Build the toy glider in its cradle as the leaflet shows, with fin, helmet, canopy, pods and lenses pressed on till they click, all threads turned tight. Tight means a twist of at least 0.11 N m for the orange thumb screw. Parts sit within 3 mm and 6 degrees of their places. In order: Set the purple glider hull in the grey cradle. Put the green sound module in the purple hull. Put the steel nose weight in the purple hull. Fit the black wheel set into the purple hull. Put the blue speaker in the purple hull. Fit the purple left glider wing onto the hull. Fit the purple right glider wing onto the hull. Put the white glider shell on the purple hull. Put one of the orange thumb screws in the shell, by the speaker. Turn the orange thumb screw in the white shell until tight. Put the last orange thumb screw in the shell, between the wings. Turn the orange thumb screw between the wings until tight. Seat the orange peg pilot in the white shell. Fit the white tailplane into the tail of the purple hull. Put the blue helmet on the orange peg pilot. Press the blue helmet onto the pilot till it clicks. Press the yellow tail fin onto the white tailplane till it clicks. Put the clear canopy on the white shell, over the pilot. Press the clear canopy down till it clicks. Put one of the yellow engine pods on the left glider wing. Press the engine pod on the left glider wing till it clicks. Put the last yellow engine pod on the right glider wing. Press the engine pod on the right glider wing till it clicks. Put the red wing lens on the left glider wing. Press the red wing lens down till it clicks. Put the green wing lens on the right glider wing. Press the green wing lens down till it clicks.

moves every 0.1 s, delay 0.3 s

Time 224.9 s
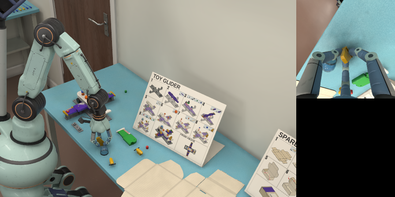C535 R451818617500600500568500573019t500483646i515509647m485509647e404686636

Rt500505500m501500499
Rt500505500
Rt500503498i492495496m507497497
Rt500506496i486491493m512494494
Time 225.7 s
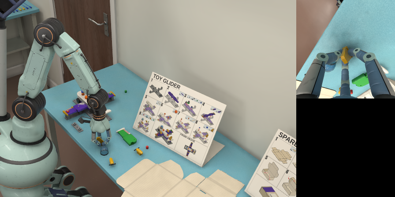C535 R451818617500600500568500573008t500490646i512507647m489504646e404686636

Ri485490491
Rm511501496
R500499501500499500500
R500492504500495500500i485489491m512502495
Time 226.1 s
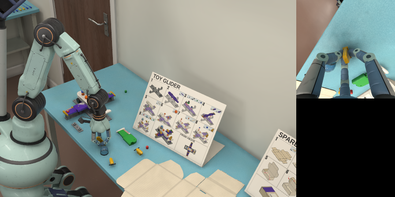C535 R451818617500600500568500573005t500491645i511507647m492501645e404686636

R499484509500490500500
R498481521500476499500
R498482533500461500500m512503495
R498486541500453500500
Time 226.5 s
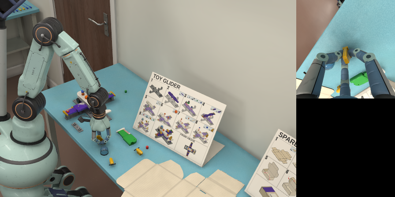C535 R451816618500600500564500577005t500491645i512507647m492502645e403685637

R497490544500449500500i485488490m512503496
R496492545500447501500
R497491546501446501500
R497492545501447500500m511504496
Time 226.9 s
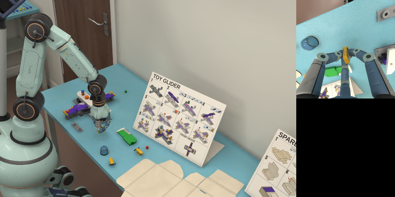C535 R450809633501600499510501600005t500491645i512507647m492502645e393682640

R497492544501448500500
R497493542501451501500
R498496537501457501500
R498501527501468500500
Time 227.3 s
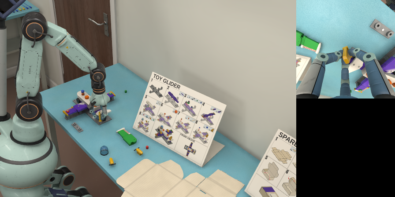C535 R448805653501600499434501575005t500491645i512507647m493502645e388682641

R499504517501480500500t501507496i484487489
R499503508501491500500
hold
R500500500
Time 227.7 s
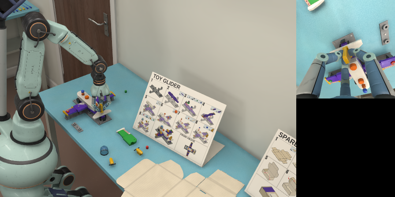C535 R447804667500600499404501527005t500491645i512507647m493502645e389682643

hold
R500500500500501501500t501507497m510504497
R501501500501504503500
R501502500501507504500
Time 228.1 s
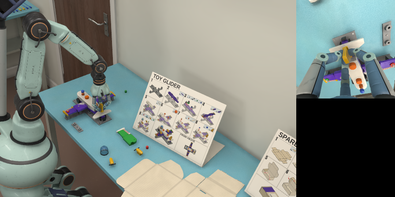C535 R447805668500600500403500523005t500491645i512507647m493502645e390682643

R501504500500505503500t501507496
R500505500500502501500
R500506500
R500505500t501507496m509504496
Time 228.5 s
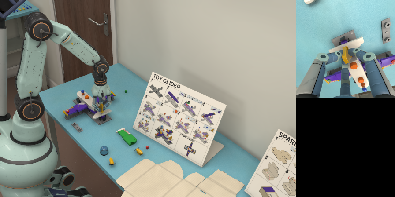C535 R447806668496600501404496529005t500491646i513507647m493502646e392683644

R500503500t501507496
Rt501507496i483487488m509504497
R500501500t501507496
Rt501507496
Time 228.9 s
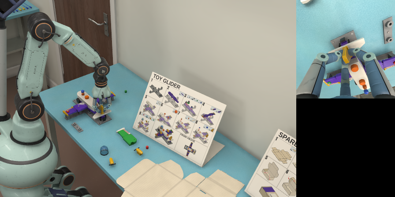C535 R447808668496600501405496530005t500491645i513507647m493502645e394683645

Rt501507496
R500504500t501507496
R500508500t501507496
R500511500t501507497
R500515500t500508496i484491491m511495493
R499517500
R500519500
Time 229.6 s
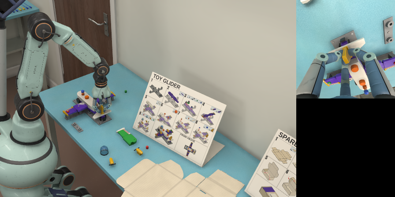C535 R447808668496600501405496530005t500491645i513507647m493502645e394683645

hold
hold
R500509499
R500501499
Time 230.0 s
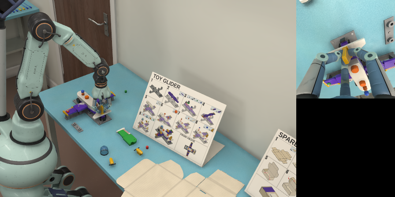C535 R447809668496600501405496530004t500491645i513506645m494501643e395684645

R500499499
R500499500t500508496i484492493m510497495
R500499500t500504497i489495495m505500497
Rt500495500i498501499m496506501
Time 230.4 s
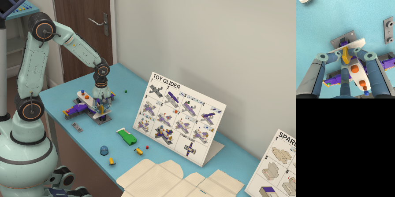C535 R447808668496600501405496529004t500490645i513506646m493501643e395684645

Rt500490501i504504500m490509503
Rt500489502i506505500m489510503
Rt500493501i506504500m490509502
Ri503502500m492507502
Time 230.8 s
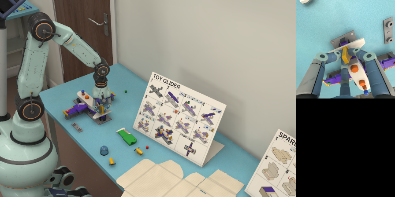C535 R447808668496600501405496530005t500490645i513506646m493501644e394683645

Rm493505502
R500499500m499500500
R500492500m502498499
R501483499500501500500
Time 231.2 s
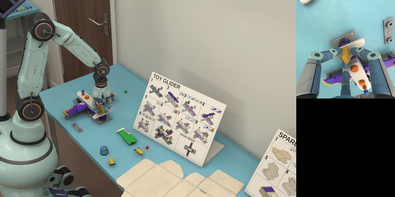C535 R447808668496600501405496530026t500479647i518511646m482510646e394683645

R502473495500507500500m502498500
R504468490499516499500t500493500i506503500m495503500
R506475482498529499500t500489500i510505500m491505500
R506486475498540499500
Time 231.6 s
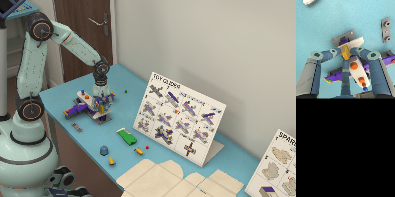C535 R447806668496600501405496530028t500479647i519511646m480512646e392683644

R507494472499546499500m495503500
R507499471499548499500
R507501470498549499500
R507501470498549499500
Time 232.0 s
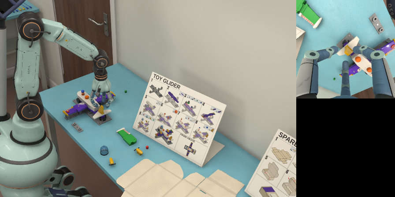C535 R450794661498600501425498566045t500469647i526515646m474515646e384681640

R507501470499549499500
R507505471500547500500
R505515476499539500500
R504525481499531500500
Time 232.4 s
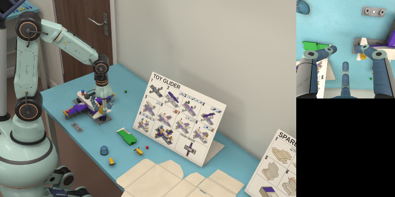C535 R452794649500600500480500598049t500468647i529516646m472516646e383681640

R502525489499518500500
R501519496500507500500
R500509500
hold
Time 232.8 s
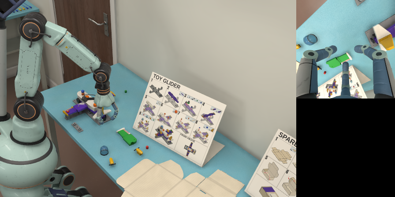C535 R455800637500600500548500588049t500468647i529516646m472516646e389682641

R500500500
hold
hold
hold
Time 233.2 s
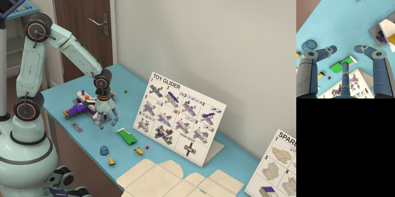C535 R455805636500600500553500585049t500468647i529516646m472516646e393683641

B498498500
B493492500
B487484499
B481477499
B477472499
B475470499
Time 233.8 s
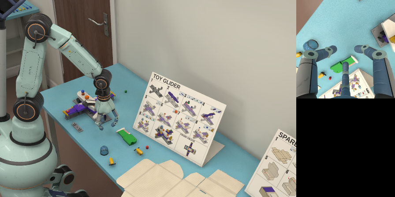C535 R455805633500600500553500585049t500468647i529516646m472516646e393683639

B474470499
B477472499
B481477499
B487484499
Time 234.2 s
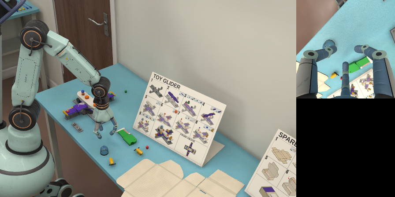C535 R455805617500600500553500585049t500468647i529516646m472516646e392683624

B493492499
hold
hold
hold
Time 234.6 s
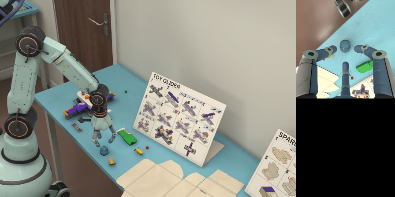C535 R454805604500600501554500584049t500468647i529516646m472516646e392683611

hold
R500501499
R501507500
R502514500
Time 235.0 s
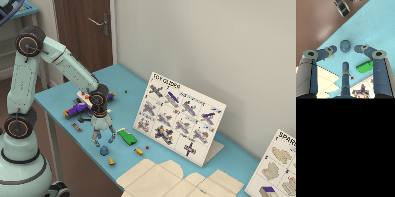C535 R454805605500600500554500584049t500468647i529516646m472516646e392683610

R503519499
R502522499
R501520500
R500515500
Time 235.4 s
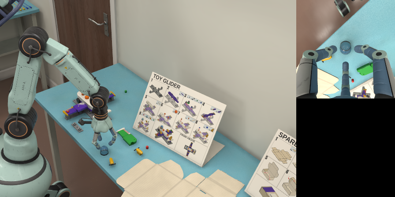C535 R455809604500600500554500584049t500468647i529516646m472516646e394683610

R500508500
R500502500
hold
Rt500505500i496498500m504498500
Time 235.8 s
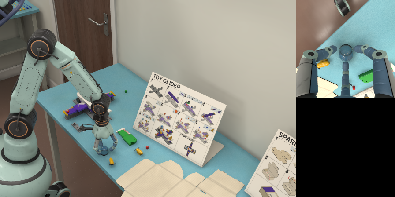C535 R455817604500600500554500584049t500468647i529516646m472516646e402686610

hold
Rt500505500i496498500m504498500
Rt500505500i496498500m504498500
Rt500505500i496498500m504498500
Rt500505500i496498500m504498500
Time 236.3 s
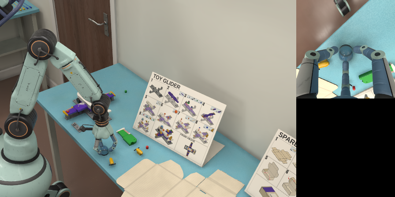C535 R455817604500600500554500584042t500472647i526514646m475515646e402686610

Rt500501500i499500500m501499500
Rt500503498i496498498m504497498
Rt500506497i492495496m508495496
Rt500507497
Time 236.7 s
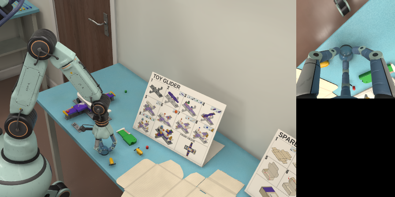C535 R455817604500600500554500584034t500476647i523513647m478513647e402686610

Rt500506498m508496497
hold
Ri493496498
hold
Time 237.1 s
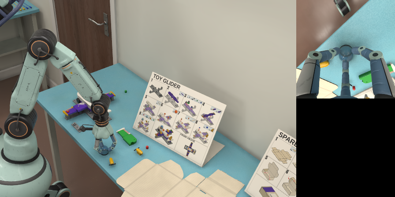C535 R455817604500600500554500584032t500477646i522512646m479512646e402686610

hold
R499492504
R496484510500501500500
R491481523500502500500
R486481538500503500500
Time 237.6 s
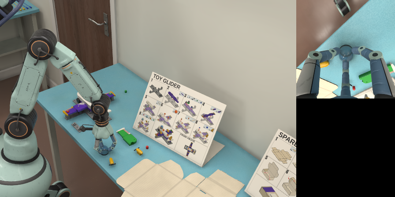C535 R455817604500600500554500584032t500477646i522512646m479513646e402686610

R483484548500503500500
R481487553500504500500
R480489555501504500500
R479489557501504500500
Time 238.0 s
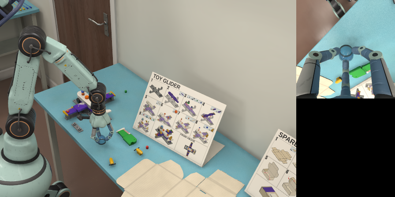C535 R450808617500600500557500582032t500477646i522512646m479513646e393683611

R479489557501504501500
R479489557501504501500
R479490557501504501500
R479490556501504500500
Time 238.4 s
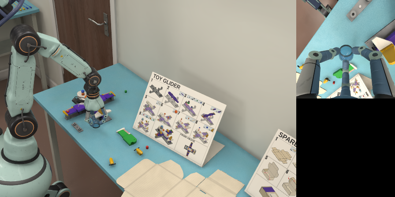C535 R442803641501600499561500579032t500477646i522512646m479513646e386681611

R480489557501504500500
R480489557501504501500
R479490557501504501500
R479490556501504501500
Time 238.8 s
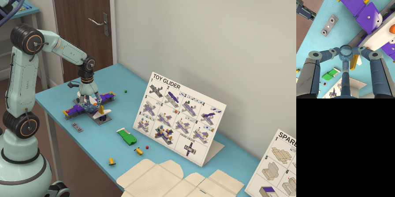C535 R434799662501600499566500576032t500477646i522512646m479513646e387682614

R480492552501504500500
R483495547501503500500
R488499535501502501500
R492503522501502501500
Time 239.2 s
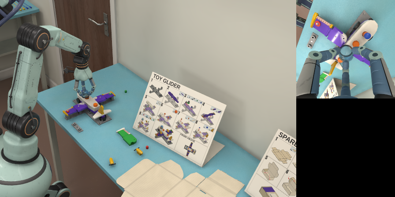C535 R424793689500600499571501571032t500477646i522512646m479513646e391685623

R496504510
hold
R500500500501500500500
hold
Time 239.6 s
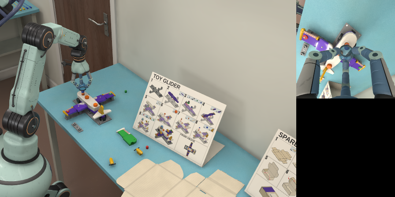C535 R419793703500600499573500568032t500477646i522512646m479513646e393688632

hold
R500502500i492495496
R500505500
R500507500
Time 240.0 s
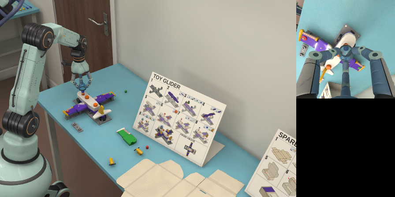C535 R419793703500600500573500568032t500477646i522512646m479513646e393689632

R501508499
R501509500
R500510500
R500510500
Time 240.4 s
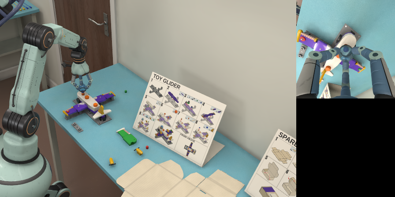C535 R419796703500600500573500568032t500477646i522512646m479512646e393689633

R500509500
R500509500
R500508500
R500505500
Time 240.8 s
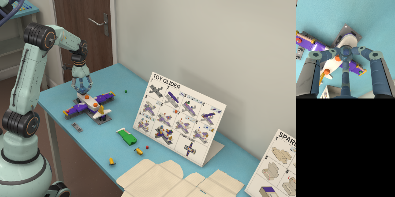C535 R419800703500600500573500568032t500477646i522512646m479512646e394690635

hold
hold
Rt500503499i496498499m504498499
Rt500499500i499500500m501500500
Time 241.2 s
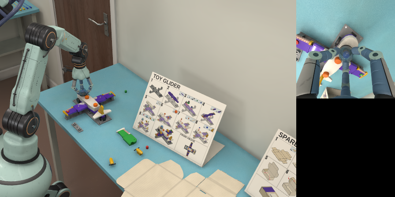C535 R419803703500600500573500568032t500477646i522512646m479512646e395691636

Rt500498500i502501500m498501500
Rt500496500i503502500m496502500
Ri503502500
Rt500496500i502501500m498501500
hold
Rt500498500m499500500
R500495500
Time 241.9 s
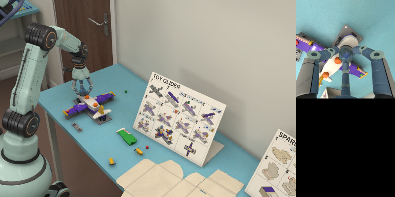C535 R419803703500600500573500568040t500473646i525514646m475514646e395691636

R500487500m499501500
R500482500i501501500
R500482500
R501487501
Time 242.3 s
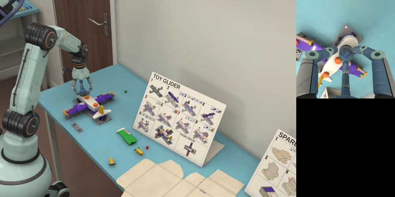C535 R419802703500600500573500568043t500470646i525514646m474515646e394691636

R501494501
R500499500
hold
Rt500504500i497498500m504498500
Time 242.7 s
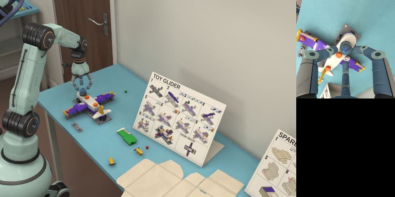C535 R419795703500600500573500568044t500470646i526515646m474515646e393689633

hold
Rt500504500m504498500
Rt500504500i497498500m504498500
Rt500504500m504498500
Rt500504500i497498500m504497500
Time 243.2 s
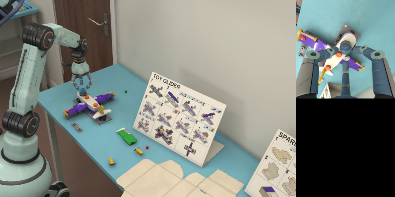C535 R419795703500600500573500568041t500472646i525514646m475515646e393689633

Rt500504500i497498500m504497500
Rt500504500i497498500m504497500
Rt500504500i497498500m504498500
Rt500504500i497498500m504498500
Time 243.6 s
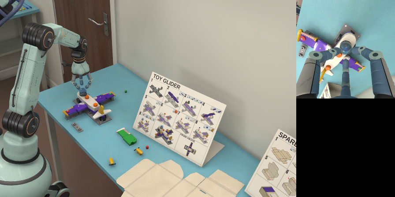C535 R419795703500600500573500568030t500478646i522512646m481512646e393689633

Rt500504500i497499500m504498500
Rt500504500i497498500m504498500
Rt500504500i497498500m504497500
Rt500504500i497498500m504497500
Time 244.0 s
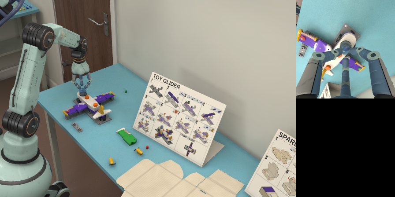C535 R419795703500600500573500568022t500482646i518510646m485509646e393689633

Rt500504500i497498500m504497500
Rt500504501i497498501m505498500
Rt500504501i497498501m505498500
Rt500505500i496498500m505498500
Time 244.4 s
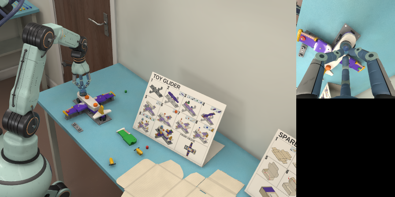C535 R419795703500600500573500568012t500487646i515508646m489506647e393689633

Ri495497499
Ri495497500
R500502500t500503499i495498500
R500506500i495497500
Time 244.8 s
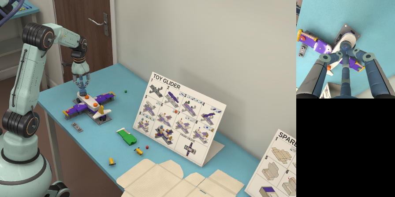C535 R419795703500600500573500568003t500492647i512506647m494504647e393689633

R500510500t500505497i495498497m506495496
R500512500t500506497
R499514500i495498496
R499518500t500514493i485493491m516490490
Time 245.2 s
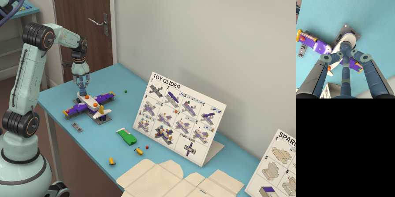C535 R419795703500600500573500568000t500493648i508504648m494505648e393689633

R500519500t500529480i467482471m534480469
Rt500540464i456476446m544473444
Rt500542461i457476443m545473438
Rt500540462m544472439
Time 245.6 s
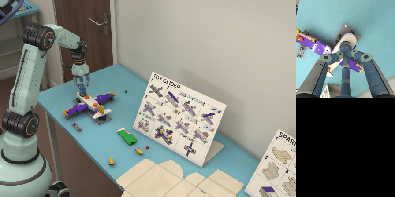C535 R420797703501600501573499568000t500494647i508504647m494504647e394689634

R499518502i458475445m544472440
R499512502
R499503502
R499495502t500536468i460477452m541474448
R499490502t500520485i474485477m526482475
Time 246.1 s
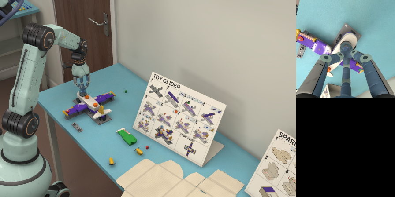C535 R420797702501600501573499568000t500496645i505503645m496505646e394689634

R501488496500502500500t500497498i498499497m501497496
R504489489500505500500t500489501i508505502m490503501
R509493478500511500500t500487501i510507502m488506501
R515498464500519500500t500485502i513509502m486508502
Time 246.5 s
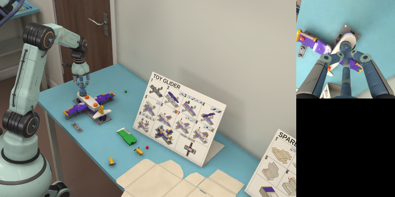C535 R419796703500600500573500568000t500496646i506503645m496505646e393689633

R520504452500525500500m490506501
R522507446500528500500t500495500
R522509444499529500500
R522509444499529500500
